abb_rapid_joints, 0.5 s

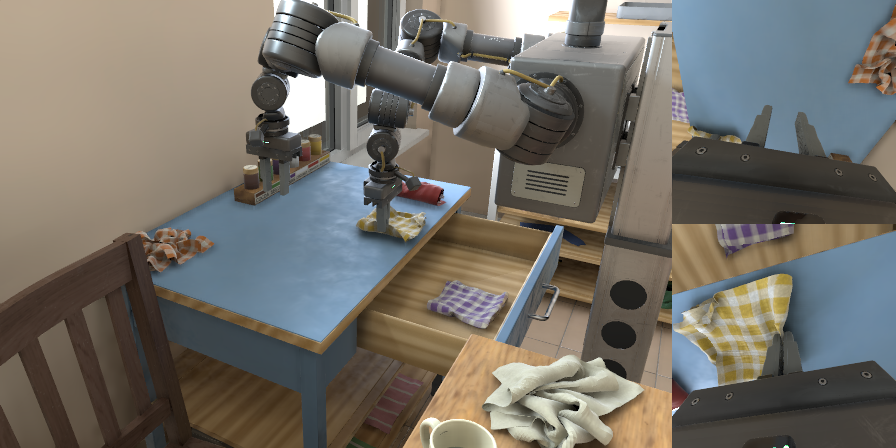R joints 101 -12 -119 98 -60 7 19, 421 37 787, 0 -4 -100, 0 100 -4, 3. L joints 112 24 -118 87 -72 21 62, 585 233 922, 0 0 -100, 100 1 0, 34. Torso joints 650. Base. Camera -116 1179 1385, 46 -78 -43, -87 -50 -1
T_ROB_R: MoveAbsJ [101.3,-12.0,-119.2,97.8,-59.6,7.4,18.5], vmax, fine, tool0;
T_ROB_R: g_MoveTo 2.7;
T_ROB_L: MoveAbsJ [112.3,23.6,-118.4,86.9,-72.2,21.2,61.8], vmax, fine, tool0;
T_ROB_L: g_MoveTo 33.9;
Set_torso [650.1];
Set_base [0.0,0.0,0.0];

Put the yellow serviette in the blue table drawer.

T_ROB_R: MoveAbsJ [106.9,-9.0,-114.5,102.1,-61.9,11.5,19.8], vmax, fine, tool0;
T_ROB_R: g_MoveTo 4.4;
Set_base [-0.1,0.0,0.0];
